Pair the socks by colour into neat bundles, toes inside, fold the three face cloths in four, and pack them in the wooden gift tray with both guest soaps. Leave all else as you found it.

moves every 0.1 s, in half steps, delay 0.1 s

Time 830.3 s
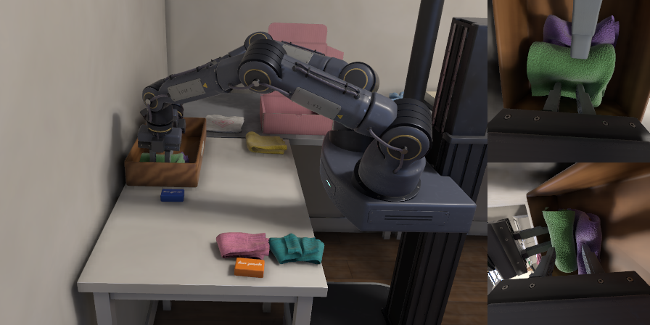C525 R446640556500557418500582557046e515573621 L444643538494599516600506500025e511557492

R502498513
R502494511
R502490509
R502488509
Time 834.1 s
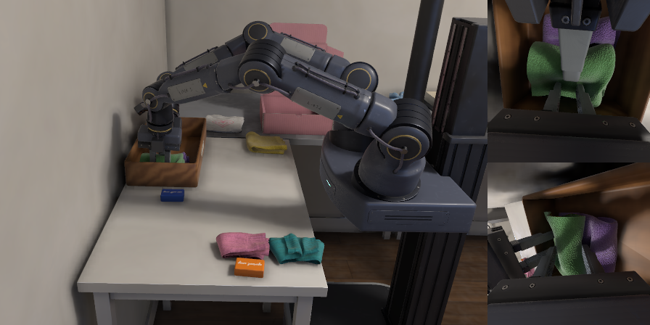C525 R444639549500574432500568574046e513563611 L444643538494599516600506500025e511557492

R502490490492500500500
R503488495488500500500
R503486496485500501500
R501488496485500501500
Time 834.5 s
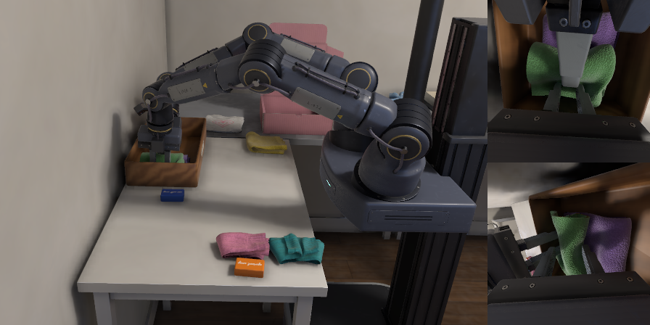C525 R444638548500569428500572569046e513564612 L444643538494599516600506500025e511557492

R501488496486500499500
R502488498488500500500
R502490500490500500500
R502494500492500500500 L504500499
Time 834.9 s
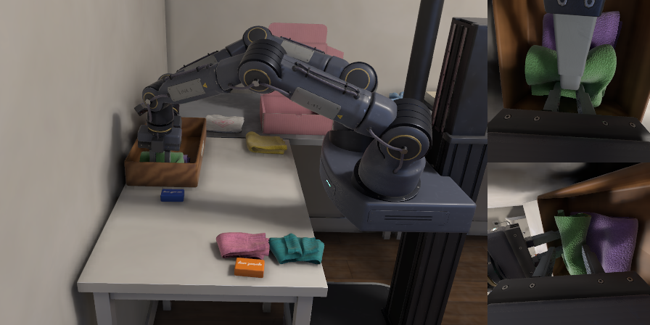C525 R444635548500562422500578562046e513567615 L444643538494599516600506500025e511557492

hold
hold
hold
R502494498498500500500
R502488498496500501500
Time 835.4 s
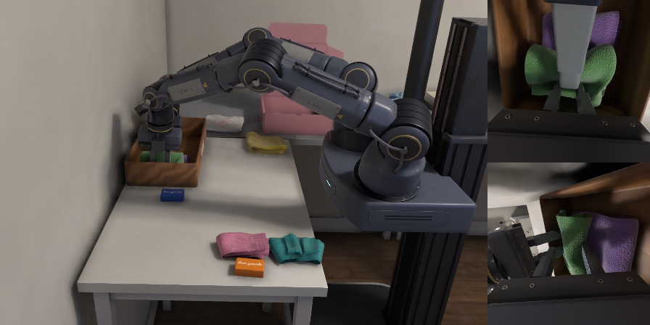C525 R444635548500560420500580560046e513569616 L444643538494599516600506500025e511556492

R505484497494500501500
R505480497494500501500
R502480500494500501500
R501482506494500501500
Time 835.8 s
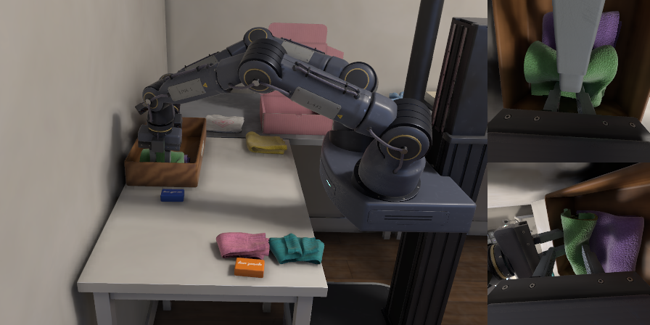C525 R445632547500557418500582557046e514568617 L444643538494599516600506500025e511556492

R502486511
R502488513
R504492513
R503494517
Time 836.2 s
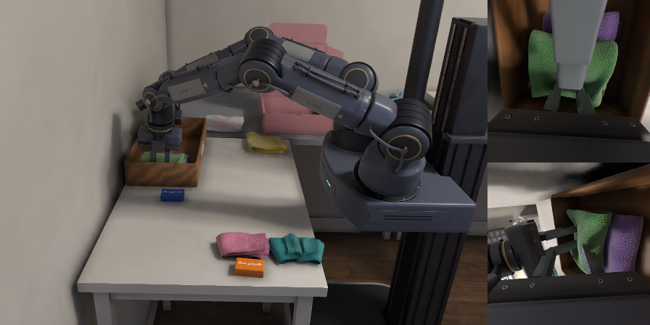C525 R444630549500554416500584554046e515568619 L444643538494598516600506500025e511556492

R503496517
R500498518
R503500517
R503502517
